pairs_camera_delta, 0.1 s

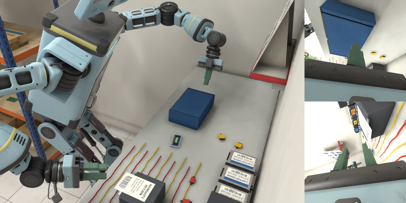R -158 225 863, 98 5 20, -16 77 61, 36. L 262 -92 1303, -19 96 22, 89 26 -38, 0. Base. Camera 806, -1 -82 -57

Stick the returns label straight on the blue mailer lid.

R: position x=+16 y=+28 z=+21 rotation rx=+0.0 ry=-0.1 rz=+0.0 | L: position x=+0 y=+0 z=+0 grip=+1 | base forward=+0 left=+0 turn_left=+0.0
